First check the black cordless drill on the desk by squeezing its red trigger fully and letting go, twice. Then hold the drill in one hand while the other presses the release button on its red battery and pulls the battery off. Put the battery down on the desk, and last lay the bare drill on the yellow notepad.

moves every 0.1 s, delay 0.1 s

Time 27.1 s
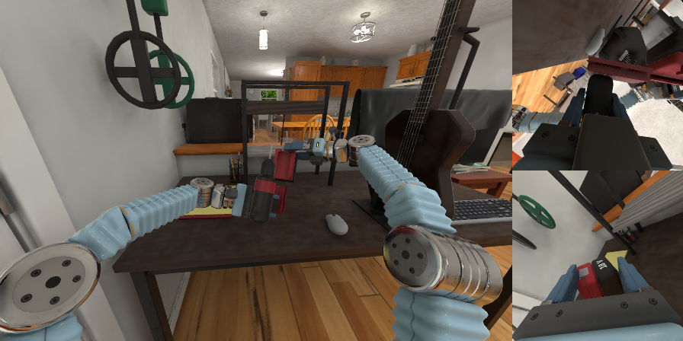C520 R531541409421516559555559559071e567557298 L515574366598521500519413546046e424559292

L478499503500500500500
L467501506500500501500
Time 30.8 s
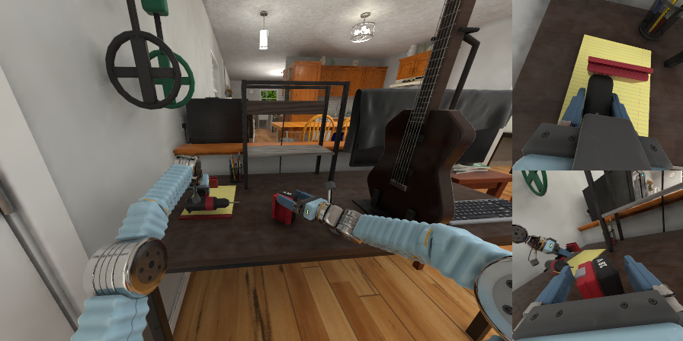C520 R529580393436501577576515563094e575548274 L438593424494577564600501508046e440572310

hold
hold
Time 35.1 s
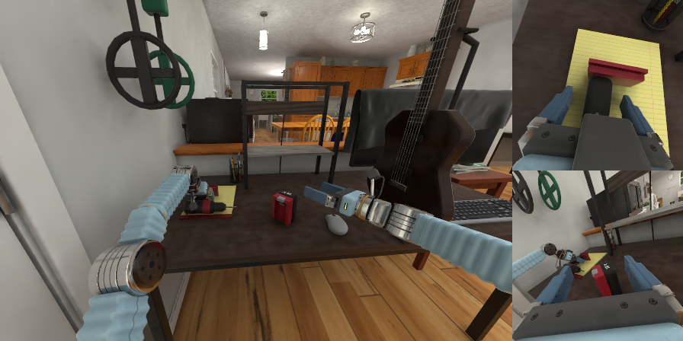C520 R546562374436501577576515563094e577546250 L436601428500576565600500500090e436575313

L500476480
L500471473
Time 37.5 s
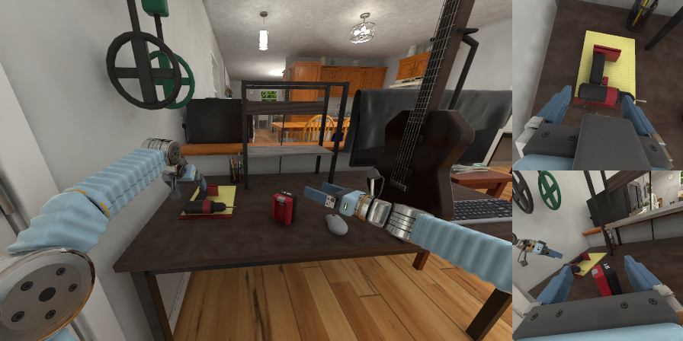C520 R546562374436501577576515563094e577546250 L437574399500576565600500500094e430552284

hold
hold
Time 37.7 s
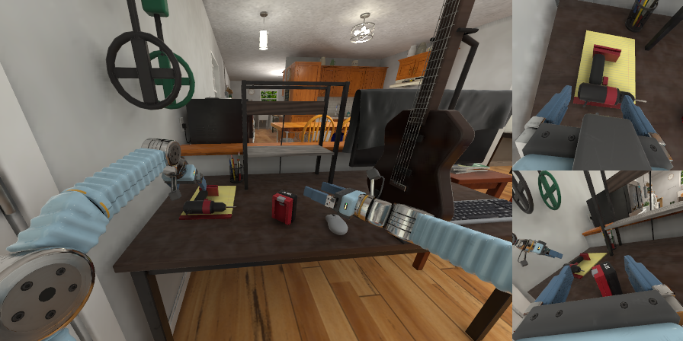C520 R546562374436501577576515563094e577546250 L437574399500576565600500500094e430552284

done
